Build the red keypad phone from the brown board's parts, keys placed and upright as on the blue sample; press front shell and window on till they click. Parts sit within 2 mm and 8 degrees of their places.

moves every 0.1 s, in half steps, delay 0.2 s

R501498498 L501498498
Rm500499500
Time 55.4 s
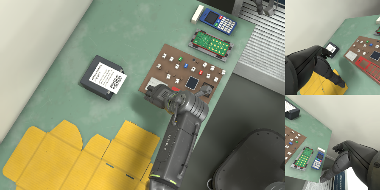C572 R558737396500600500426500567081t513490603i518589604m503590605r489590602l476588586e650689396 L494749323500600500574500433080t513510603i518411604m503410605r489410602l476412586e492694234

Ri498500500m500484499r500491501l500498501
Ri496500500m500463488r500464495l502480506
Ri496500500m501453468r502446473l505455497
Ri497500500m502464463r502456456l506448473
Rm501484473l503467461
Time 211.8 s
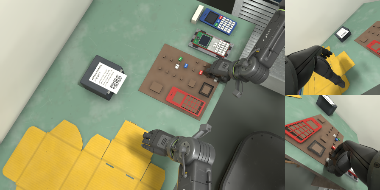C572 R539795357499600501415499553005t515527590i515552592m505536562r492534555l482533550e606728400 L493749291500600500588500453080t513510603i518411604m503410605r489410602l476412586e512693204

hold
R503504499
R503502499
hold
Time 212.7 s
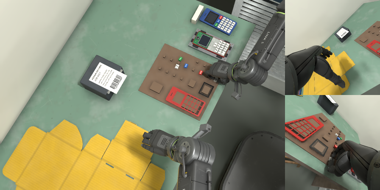C572 R538798356499600501415499553004t515528590i515551592m505536562r492534555l482533550e605730399 L493749291500600500588500453080t513510603i518411604m503410605r489410602l476412586e512693204

R501500498t500500499i500497498
Rt500501498i500497497m500500498r500500498l501500498
Rm500500497
R503496499r500500497
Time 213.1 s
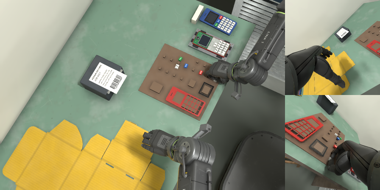C572 R538798356499600501416499554000t514530591i515548593m505536562r492534555l482533550e605730399 L493749291500600500588500453080t513510603i518411604m503410605r489410602l476412586e512693204

R503490499i500498499m500500498l500500498
R503480499
R503474499
R502478501t500503499m500500499r500501499l500501499
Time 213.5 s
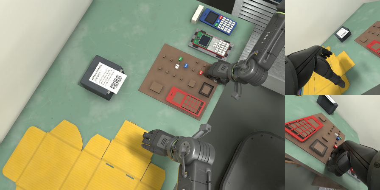C572 R538798356499600501416499553001t514529590i515548591m505536559r492534553l482533548e605730399 L493749291500600500588500453080t513510603i518411604m503410605r489410602l476412586e512693204

Re497488501
hold
hold
R501500498
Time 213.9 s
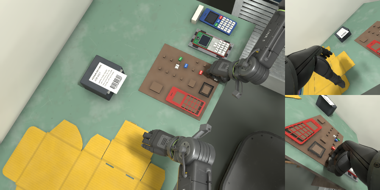C572 R538794356499600501416499553001t514529590i515548592m505536558r492534552l482534546e606728399 L493749291500600500588500453080t513510603i518411604m503410605r489410602l476412586e512693204

R501498498
R502490505501500498500
R500480513502500496500e500474504
R500472533501500494500e507456508
R497472552502500492500e519454511
